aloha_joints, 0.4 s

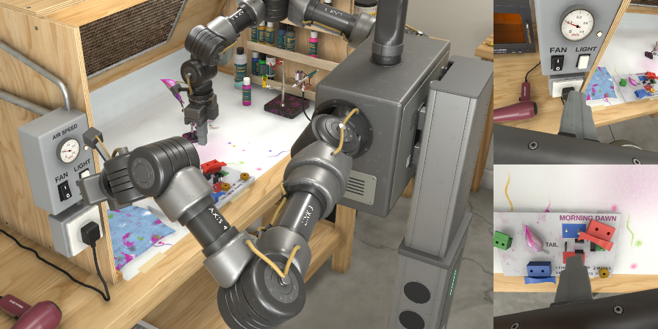R joints 107 0 -115 84 -67 19 -14, 543 -29 145, 0 0 -100, 14 -99 0, 0. L joints 120 106 -79 120 -72 21 89, 399 523 364, 73 -38 -57, -47 -88 0, 0. Torso joints 721. Base. Camera -316 1232 1025, 42 -73 -53, -87 -49 -1
[2.088, 1.845, -1.380, 2.094, -1.254, 0.375, 1.553, 0.00, 1.864, -0.004, -2.013, 1.459, -1.165, 0.338, -0.242, 0.00, 0.721, 0.000, 0.000, 0.000]

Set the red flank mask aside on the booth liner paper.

[2.087, 1.844, -1.380, 2.095, -1.254, 0.376, 1.554, 0.00, 1.844, 0.009, -2.012, 1.458, -1.168, 0.318, -0.186, 0.15, 0.721, 0.000, 0.000, 0.000]
